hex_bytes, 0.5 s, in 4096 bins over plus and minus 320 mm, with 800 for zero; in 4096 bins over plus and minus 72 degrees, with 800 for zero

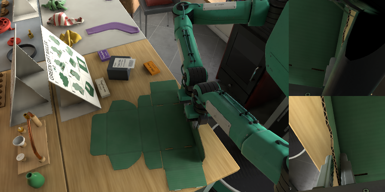R 180 766 558, 1 100 1, -99 1 -13, 13. L 190 732 444, -1 100 -1, 99 1 12, 3. Base. Camera 798, -2 77 64, 100 3 0

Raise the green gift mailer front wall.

801800853800800800E37800800800800800800FFF800800800
